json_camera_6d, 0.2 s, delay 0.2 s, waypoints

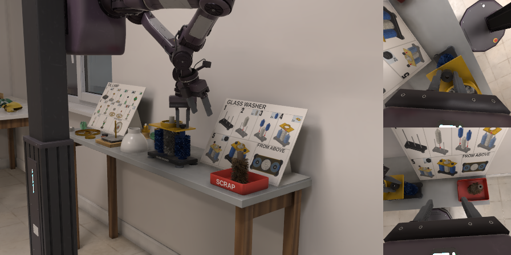R 36 -60 1561, 32 84 44, 64 15 -75, 71. L -37 -11 1784, -1 98 18, -100 0 -5, 28. Base. Camera 1221, 1 -98 -18
{"right": {"position": [0.036, -0.060, 1.561], "rotation": [0.697, -0.522, 0.491, 0.640, 0.145, -0.754], "gripper": 0.071}, "left": {"position": [-0.037, -0.011, 1.784], "rotation": [0.051, 0.184, -0.982, -0.999, 0.000, -0.052], "gripper": 0.028}, "base": [0.000, 0.000, 0.000]}

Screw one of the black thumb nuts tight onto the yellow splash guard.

{"right": {"position": [0.035, -0.059, 1.561], "rotation": [0.692, -0.523, 0.498, 0.648, 0.146, -0.747], "gripper": 0.071}, "left": {"position": [-0.037, -0.012, 1.784], "rotation": [0.057, 0.184, -0.981, -0.998, 0.000, -0.058], "gripper": 0.038}, "base": [0.000, 0.000, 0.000]}
